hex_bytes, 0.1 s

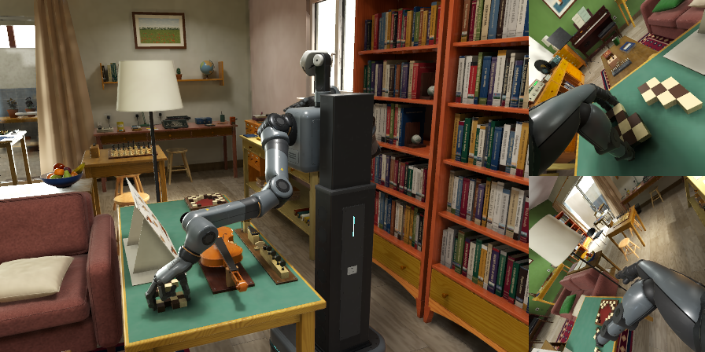R 139 199 2169, -79 32 -51, -43 30 85, 96, tips 17 -13 122, 29 106 124, 6 107 125, -18 107 121. L -286 638 1077, 1 100 -1, 92 -1 39, 80, tips 16 2 124, 28 -94 125, 6 -94 125, -13 -40 66. Camera 661, -1 25 97, 100 2 0

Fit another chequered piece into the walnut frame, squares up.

8008008008008008000008008008008008008008008008008008008008008017B48008008005618007F27FD8008008008008008008007FF7EC
